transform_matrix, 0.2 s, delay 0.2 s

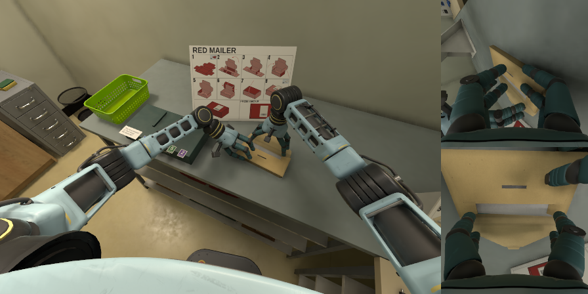R 571 -100 834, 1 1 -100, 34 94 1, 112, tips 19 -69 129, 19 69 129, -19 71 128, -19 -70 128. L 506 -18 837, -10 -79 -61, 24 57 -78, 24, tips 18 19 131, 19 -20 131, -19 -20 131, -19 18 131. Base. Head 10 54. Camera 125 14 1395, 57 10 -81, 18 -98 0
right matrix: -0.939 0.344 0.011 0.571 0.345 0.939 0.005 -0.100 -0.008 0.009 -1.000 0.834; gripper: 0.112; thumb: 0.019 -0.069 0.129; index: 0.019 0.069 0.129; middle: -0.019 0.071 0.128; ring: -0.019 -0.070 0.128
left matrix: -0.966 0.240 -0.099 0.506 0.223 0.574 -0.788 -0.018 -0.132 -0.783 -0.608 0.837; gripper: 0.024; thumb: 0.018 0.019 0.131; index: 0.019 -0.020 0.131; middle: -0.019 -0.020 0.131; ring: -0.019 0.018 0.131
base: 0.000 0.000 0.000
head: 0.181 0.949

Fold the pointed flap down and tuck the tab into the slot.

right matrix: -0.981 0.118 0.154 0.601 0.142 0.977 0.156 -0.104 -0.132 0.175 -0.976 0.849; gripper: 0.083; thumb: 0.019 -0.049 0.131; index: 0.019 0.049 0.131; middle: -0.019 0.051 0.131; ring: -0.019 -0.051 0.131
left matrix: -0.966 0.238 -0.101 0.506 0.224 0.575 -0.787 -0.018 -0.129 -0.783 -0.608 0.834; gripper: 0.025; thumb: 0.018 0.021 0.132; index: 0.019 -0.021 0.131; ring: -0.019 0.030 0.133
